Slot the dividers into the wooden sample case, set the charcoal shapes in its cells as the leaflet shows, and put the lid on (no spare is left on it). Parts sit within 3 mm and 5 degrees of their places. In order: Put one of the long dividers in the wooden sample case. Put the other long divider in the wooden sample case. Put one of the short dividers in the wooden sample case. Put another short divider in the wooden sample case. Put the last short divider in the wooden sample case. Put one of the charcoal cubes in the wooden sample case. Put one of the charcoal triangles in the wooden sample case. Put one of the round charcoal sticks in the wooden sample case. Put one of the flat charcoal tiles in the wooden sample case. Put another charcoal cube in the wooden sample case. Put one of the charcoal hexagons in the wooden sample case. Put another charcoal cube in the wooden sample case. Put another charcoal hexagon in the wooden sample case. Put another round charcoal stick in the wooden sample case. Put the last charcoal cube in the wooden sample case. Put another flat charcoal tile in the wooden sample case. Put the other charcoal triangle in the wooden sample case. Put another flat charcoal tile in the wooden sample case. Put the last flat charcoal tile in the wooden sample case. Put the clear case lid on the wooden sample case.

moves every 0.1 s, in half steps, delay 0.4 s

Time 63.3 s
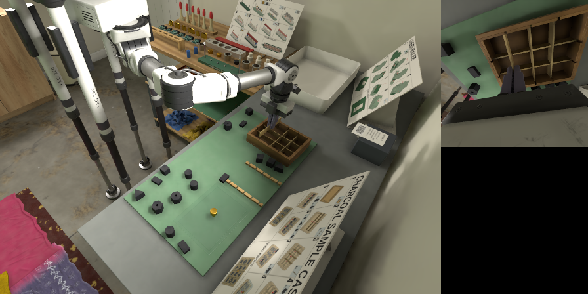C547 R551662438495600496572501430002e473597400

R500506500
R500508500
R500508500
R500508500
R500506500
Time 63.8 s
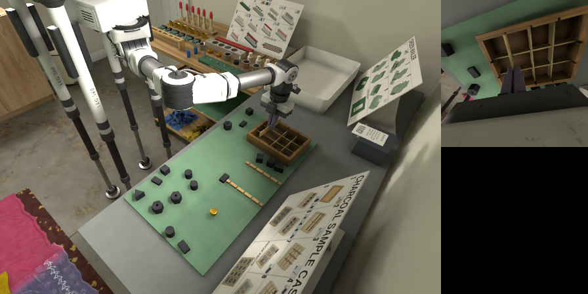C547 R552663438495600496572501430002e473597400

hold
hold
hold
R501502502498500500500
